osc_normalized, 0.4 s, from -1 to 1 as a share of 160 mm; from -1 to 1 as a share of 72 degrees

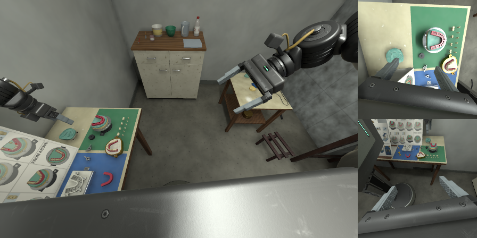R 382 -190 363, -5 78 -63, 98 17 12, 110. L 476 503 175, 13 -13 -98, -35 -93 8, 92. Base. Camera 121 -6 630, 56 -5 -83, -9 -100 0

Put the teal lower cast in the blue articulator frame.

[0.000, 0.000, 0.000, 0.000, 0.000, 0.000, -1.00, -0.045, 0.357, -0.320, 0.076, 0.166, 0.133, -0.67, 0.000, 0.000, 0.000]
